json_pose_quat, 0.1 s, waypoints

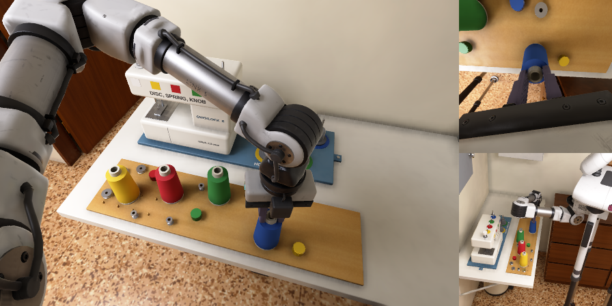R 564 -133 121, 0 0 -100, 56 -83 0, 24. Base. Camera 324 -201 588, 54 37 -76, 55 -83 -1
{"arm": {"position": [0.564, -0.133, 0.121], "rotation": [0.002, -0.955, -0.295, -0.001], "gripper": 0.024}, "base": [0.000, 0.000, 0.000]}

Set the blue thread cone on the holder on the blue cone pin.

{"arm": {"position": [0.567, -0.133, 0.134], "gripper": 0.021}}
